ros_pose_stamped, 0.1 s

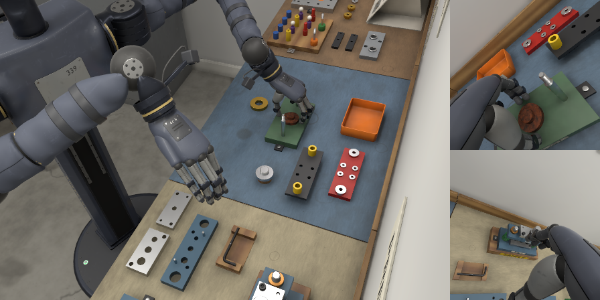R 573 37 312, 0 0 -100, 100 0 0, 96, tips 15 -12 123, 21 106 124, 4 106 125, -13 107 122, -28 104 102. L 417 474 39, 2 1 -100, -92 -38 -2, 57, tips 15 -11 125, 24 -83 125, 6 -83 125, -10 -40 66, -21 -39 59. Camera 1002 -218 915, -54 40 -74, 68 73 -10
right_pose: {position: {x: 0.5733, y: 0.0369, z: 0.3122}, orientation: {x: 0.707, y: 0.707, z: 0.000, w: 0.000}}
right_gripper: {position: 0.0960}
right_thumb: {thumb_x: 0.0149, thumb_y: -0.0120, thumb_z: 0.1231}
right_index: {index_x: 0.0211, index_y: 0.1056, index_z: 0.1242}
right_middle: {middle_x: 0.0039, middle_y: 0.1063, middle_z: 0.1253}
right_ring: {ring_x: -0.0126, ring_y: 0.1067, ring_z: 0.1216}
right_little: {little_x: -0.0282, little_y: 0.1043, little_z: 0.1022}
left_pose: {position: {x: 0.4170, y: 0.4744, z: 0.0385}, orientation: {x: -0.831, y: 0.557, z: -0.004, w: 0.008}}
left_gripper: {position: 0.0567}
left_thumb: {thumb_x: 0.0150, thumb_y: -0.0109, thumb_z: 0.1246}
left_index: {index_x: 0.0237, index_y: -0.0827, index_z: 0.1253}
left_middle: {middle_x: 0.0062, middle_y: -0.0826, middle_z: 0.1253}
left_ring: {ring_x: -0.0100, ring_y: -0.0400, ring_z: 0.0662}
left_little: {little_x: -0.0213, little_y: -0.0387, little_z: 0.0592}

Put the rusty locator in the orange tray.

right_pose: {position: {x: 0.5731, y: 0.0368, z: 0.3123}, orientation: {x: 0.707, y: 0.707, z: 0.000, w: 0.000}}
left_pose: {position: {x: 0.4165, y: 0.4739, z: 0.0343}, orientation: {x: -0.831, y: 0.557, z: -0.005, w: 0.009}}
left_gripper: {position: 0.0470}
left_thumb: {thumb_x: 0.0150, thumb_y: -0.0160, thumb_z: 0.1246}
left_index: {index_x: 0.0237, index_y: -0.0777, index_z: 0.1253}
left_middle: {middle_x: 0.0063, middle_y: -0.0776, middle_z: 0.1253}
left_ring: {ring_x: -0.0101, ring_y: -0.0400, ring_z: 0.0664}
left_little: {little_x: -0.0210, little_y: -0.0387, little_z: 0.0592}
